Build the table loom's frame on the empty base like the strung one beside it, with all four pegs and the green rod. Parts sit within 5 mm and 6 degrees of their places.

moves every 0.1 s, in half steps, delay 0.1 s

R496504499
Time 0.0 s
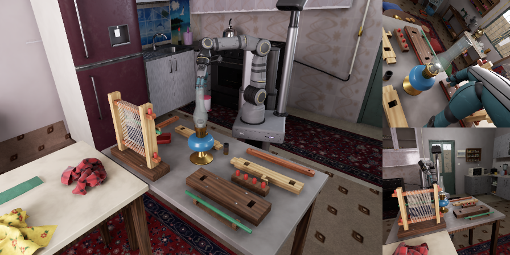C528 R508609554500600500467500406080t513490603i518589604m503590605e586573603

R496498499
R496488499e510484507
R497470498e511466506
R497452498e511450506
R497438498e509446504
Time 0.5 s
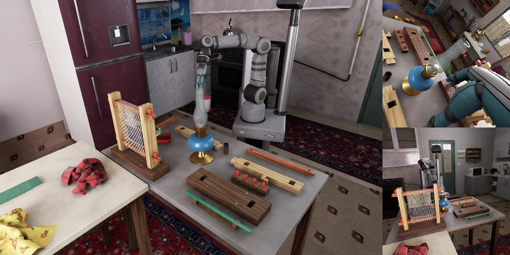C528 R508606554500600500467500406080t513490603i518589604m503590605e586571603

R496436499e508446506
R496442499e508446506
R498448499e510446507
R498450499e511446506
R497450498e511446506
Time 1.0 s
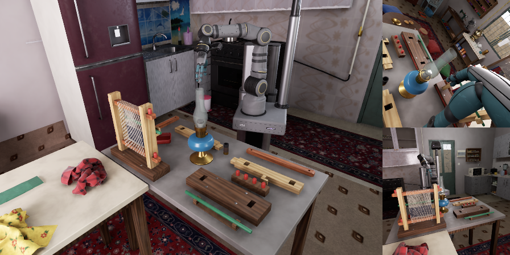C528 R508593554500600500467500406080t513490603i518589604m503590605e585559603

R496450499e509446504
R496456499e510446507
R496470499e511456508
hold
R497498498
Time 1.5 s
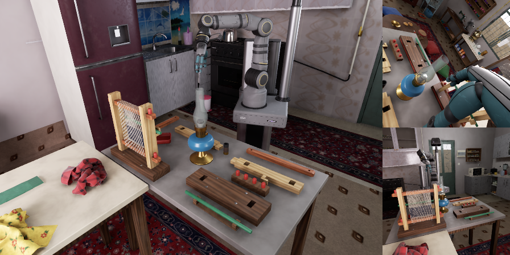C528 R508583554500600500467500406080t513490603i518589604m503590605e586548603

hold
hold
E507499
E530496
E562493
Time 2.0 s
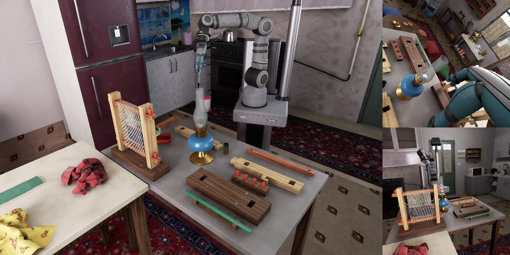C528 R508583554500600500467500406080t513490603i518589604m503590605e586547603

E590489
E601488
E590489
E560493
hold
